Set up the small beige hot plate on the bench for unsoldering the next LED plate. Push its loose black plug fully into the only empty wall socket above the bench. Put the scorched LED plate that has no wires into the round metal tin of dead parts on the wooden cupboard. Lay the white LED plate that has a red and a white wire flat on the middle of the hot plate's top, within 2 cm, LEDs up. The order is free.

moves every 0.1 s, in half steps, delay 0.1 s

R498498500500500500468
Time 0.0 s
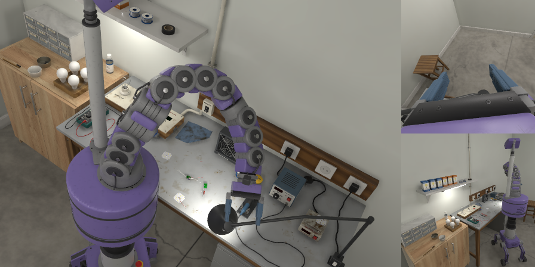C545 R570772419494561421400500508094e541692497

R508502514502500498500
R520510534507502497500
R536518561517504495500
R546528582528506493500
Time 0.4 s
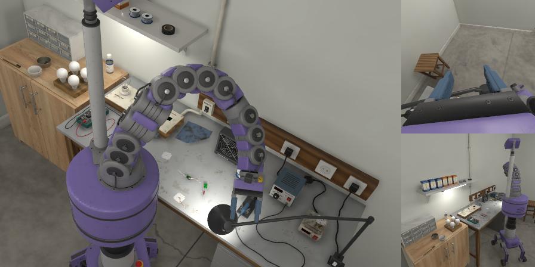C545 R575774426494566425400502509062e543691497

R552532595534508490500
R553534601537508488500
R556534608537510488500
R553532609537512488500
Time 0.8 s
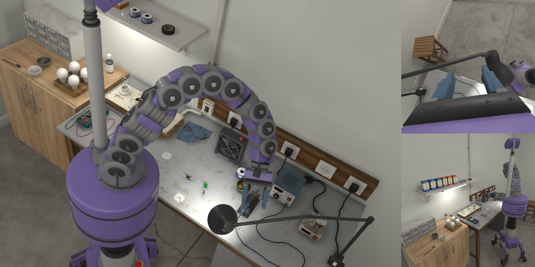C545 R588782448496583444402506517062e549688494

R551532609536514490500
R551530609536514490500
R551530609537514488500
R551530609535514488500
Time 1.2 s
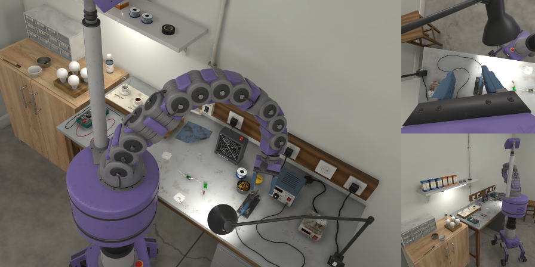C545 R600789471498594467405508529062e556690493

R551530609532516490500
R553528611532516490500
R551528611531516487500
R549526609529516487500
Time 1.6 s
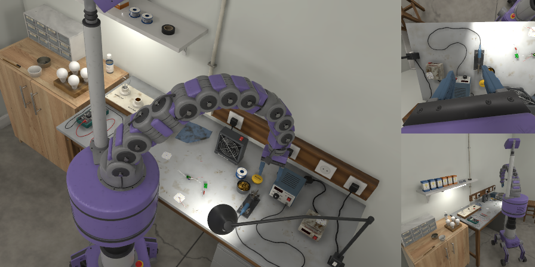C545 R611796494503599489409507542062e563696496

R553524611529516487500
R551526611529516487500
R551526611529516487500
R549522611527514487500
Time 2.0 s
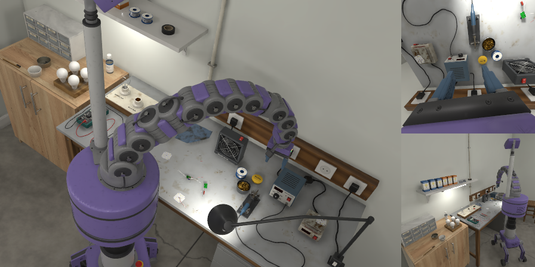C545 R622801515510599505415506552062e568702500

R547524610525514486500
R551522613525514484500
R547518610527514485500
R542520605527512487500
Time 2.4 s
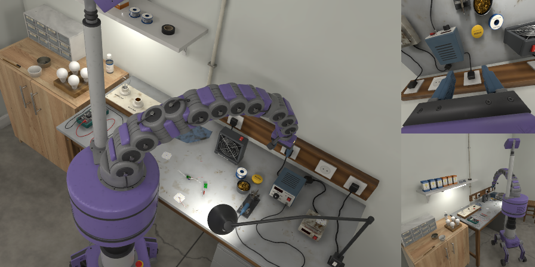C545 R634808541522595523422503563062e573715510

R537512596523510488500
R523508577516506491500
R509504548509504496500
R504496521505502497500
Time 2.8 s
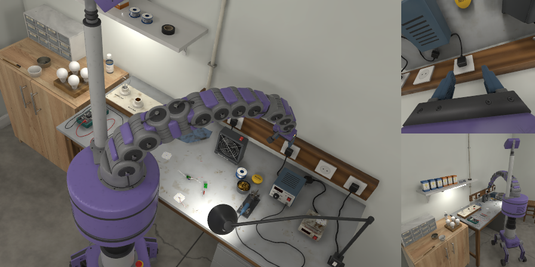C545 R641810558529591532426500567062e574723518

hold
hold
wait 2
R499494496
R499492494
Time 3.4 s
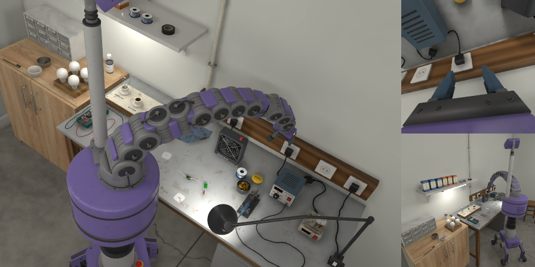C545 R641810559529590532426500567062e574723518

hold
hold
hold
B502498500
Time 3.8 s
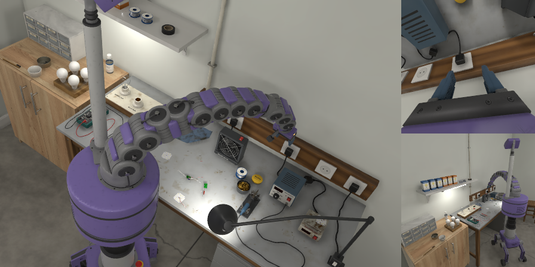C545 R641810558529590532426500567062e574723517

B507491500
B516480500
B525469500
B532460500
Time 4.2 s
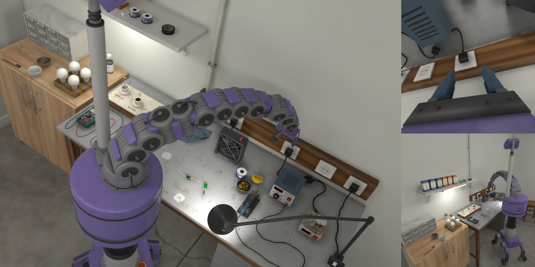C545 R649810554530590532426501567062e583723511

B536454500
B538452500
B537454499
B534458499
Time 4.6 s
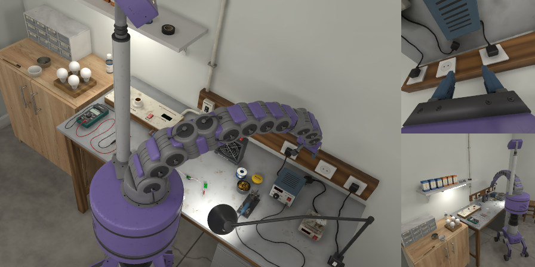C545 R671810536529590533426500567062e604723496

B530464500
B524472500
B515482500
hold
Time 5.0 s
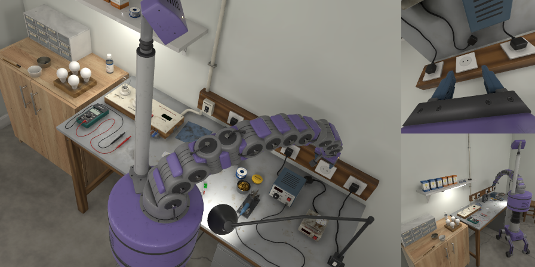C545 R685810527529590533426499567062e617723488

hold
hold
hold
hold
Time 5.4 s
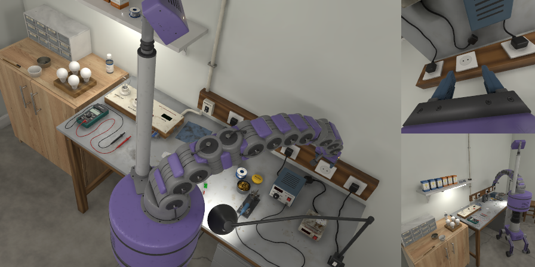C545 R684810529529590532426500567062e617723489

hold
hold
hold
hold
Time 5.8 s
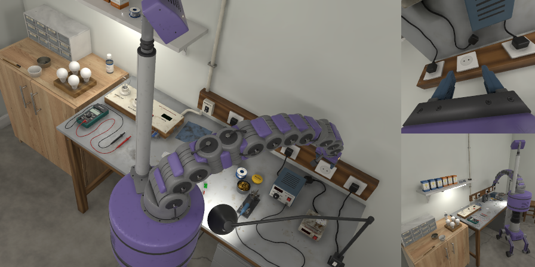C545 R684810528529590532426500567062e617723487

hold
R498498498
R498504498e504516501
R498518498e504528501
R498532498e504542501
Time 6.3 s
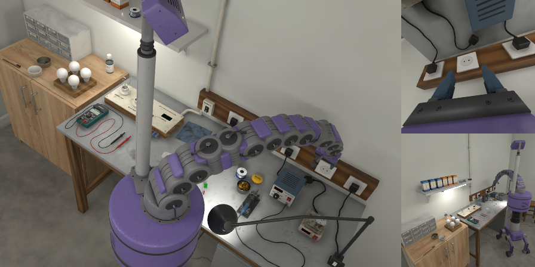C545 R684811528529590532426500567062e617723487

R498544498e504552503
R498548498e504556503
R498544498e504554501
R498540498e504552501
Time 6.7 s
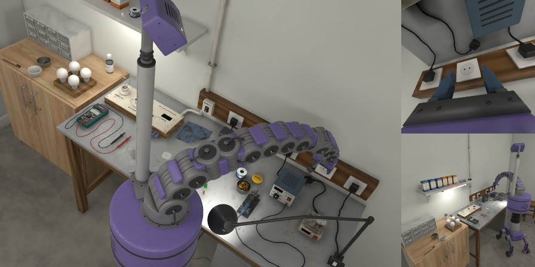C545 R684822528529590532426500567062e617735488

R498540498e504552501
R498542498e504552501
R498540498e504550501
R498538498e504548501
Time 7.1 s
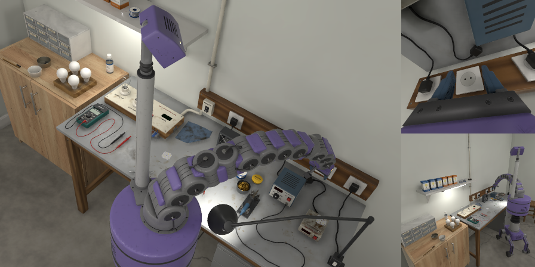C545 R684832528529590532426500567062e617745488

R498530498e502544500
R498518498e502534500
hold
R500496498
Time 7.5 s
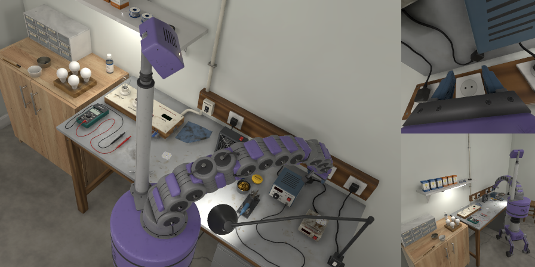C545 R684837528529590532426500567062e617750487

hold
hold
hold
R494510509503496507500
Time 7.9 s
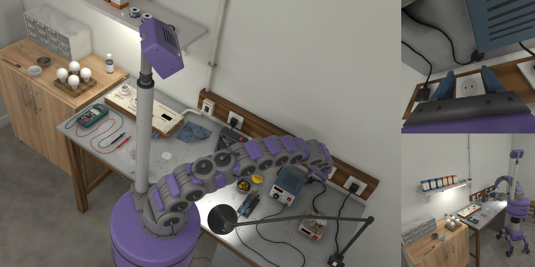C545 R684837528529590532426500567062e617750487

R490524521508492514500
R489538526509492516500
R493540529508494514500
R497542528506494509500
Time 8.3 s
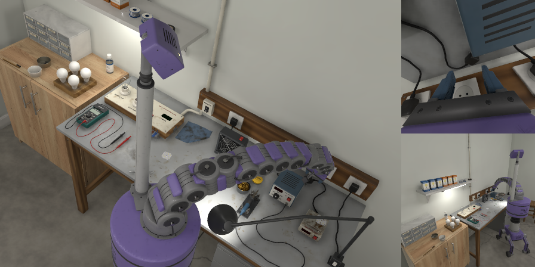C545 R683844534518591538423489563062e621761488

R502544525505496505500
R501540518
R503532515
R502526511500500500500
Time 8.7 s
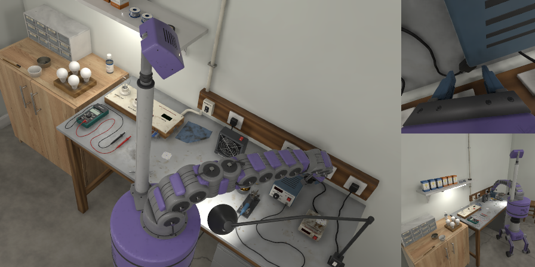C545 R684853539515590540422486561062e623774490

R503522509
R501516506
R499510504
R500506502
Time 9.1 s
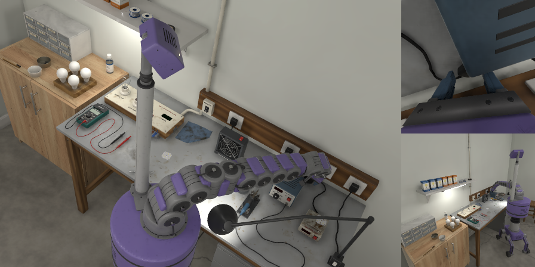C545 R684858541515590540422486561062e624780492

R502506502
R500506502
R500504500
R500498500
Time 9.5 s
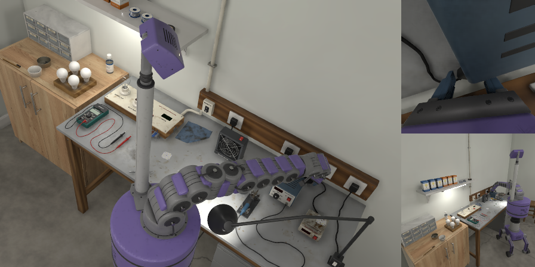C545 R685860542515590540422486561062e624784492

hold
hold
hold
hold
R498496498500500500460
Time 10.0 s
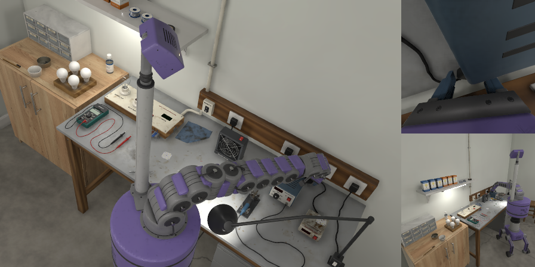C545 R685860542515590540422486562062e624784492

R498496498500500500460
R496496497502500500460
R496496497502500500466
hold
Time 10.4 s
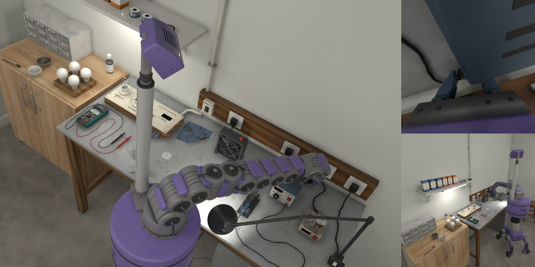C545 R685860542515590540423485561053e624784492

R498496498
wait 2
R498480489
R495462481
R493448472500500500500
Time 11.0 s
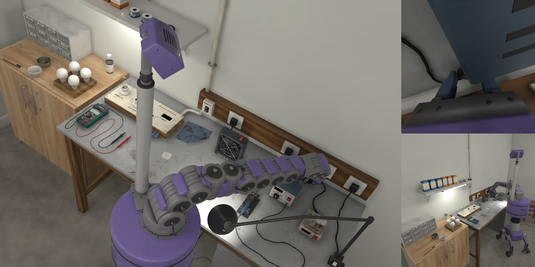C545 R685857540515590541423486562052e624778491

R493444470
R499440469500504500500
R503440470502514500500
R511448475506536503500
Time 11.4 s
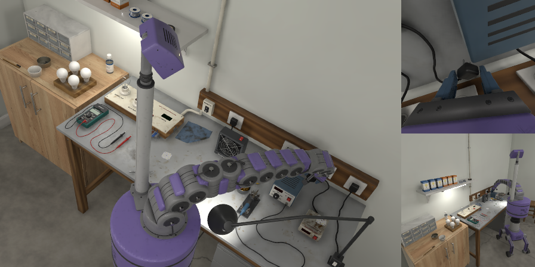C545 R684846535517590541424485563052e623763487

R514462478509558506500
R513472482513570504500
R509478483516572503500
R509478485520572502500
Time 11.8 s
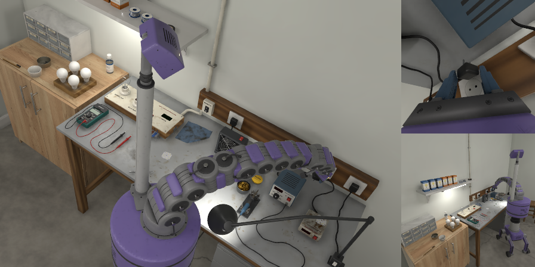C545 R687839531531587538458477588052e618753488

R507486485522570502500
R509488485526568503500
R508488487528566501500
R504494487531564499500
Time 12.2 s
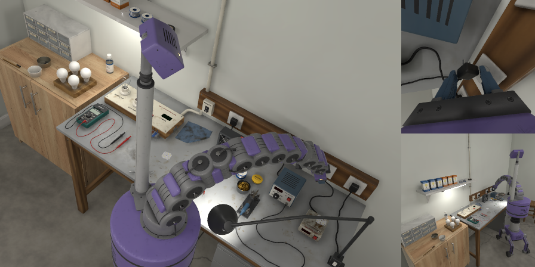C545 R689836528548581532506460592052e613749489

R504494491533558498500
R502496490533546498500
R503494492529538497500
R501496494531536499500
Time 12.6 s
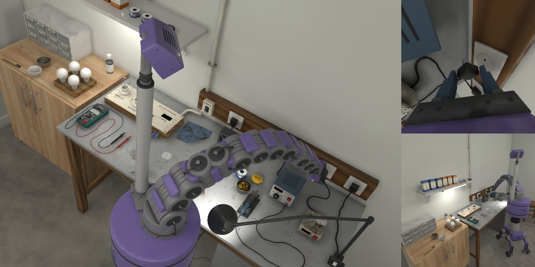C545 R691836526562573528538441571052e610749491

R499498492538538501500
R503496492547540498500
R501498494549536499500
R500502490553532501500e506526477
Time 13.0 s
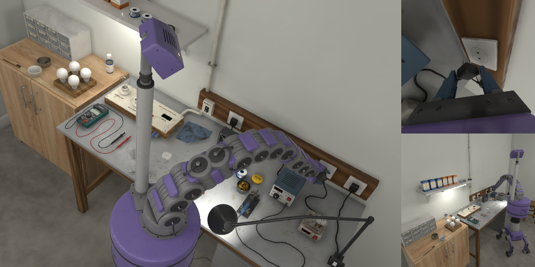C545 R691835526571564530553424538052e609751489

R499502492560530503500e507532475
R497502495566526506500
R492502501570520508500
R491498503565514510500
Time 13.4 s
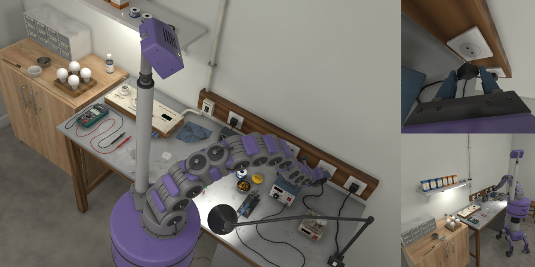C545 R691836525577549540558419489052e610758482

R491498503552510507500
R491498503533506506500
hold
R498498498504500501500
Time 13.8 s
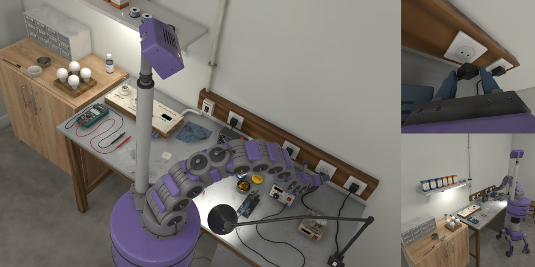C545 R690837526578538550560430460052e611763479

hold
hold
R501496504
R504496511498500502500
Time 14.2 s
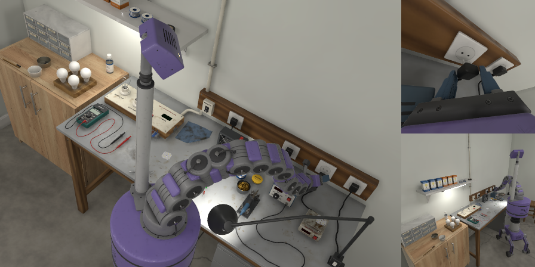C545 R690837526578538550560430460052e611763479

R507496516
R508496514498502500500
hold
hold
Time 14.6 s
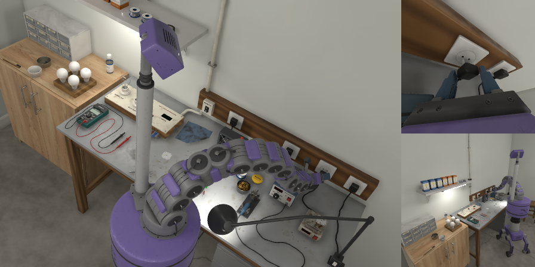C545 R692837530578539549560430461052e611763483

hold
R498496498
hold
R502496502
R503498505
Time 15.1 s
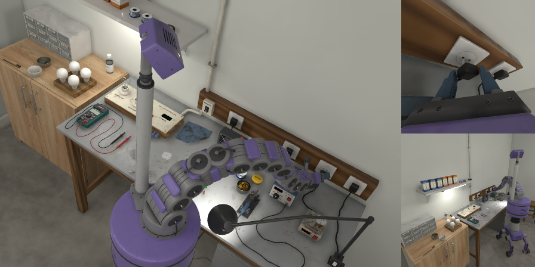C545 R692837530578539549559430461052e611763483

R505498507
R505496507500500500500
R504496509
R506496509
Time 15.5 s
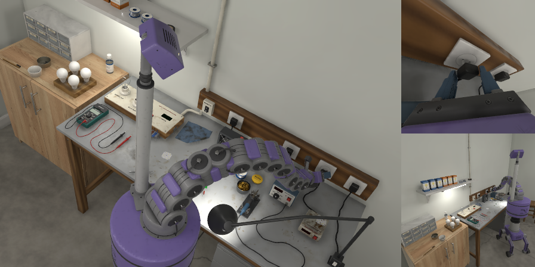C545 R693837531578539549559430461052e611764484

R504496509500500500500
R498496498
hold
hold
